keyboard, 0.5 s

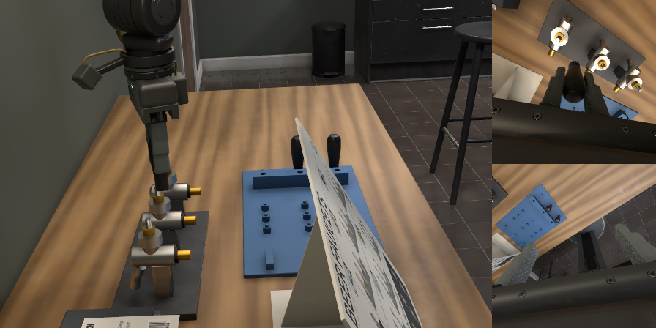R 98 41 1326, 0 100 0, 36 0 93, 110. L -136 349 832, 0 100 1, -31 -1 95, 26. Camera 552, -2 40 92, 100 5 0

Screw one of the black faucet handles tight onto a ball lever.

L> a13 f8 s35 q4 x26
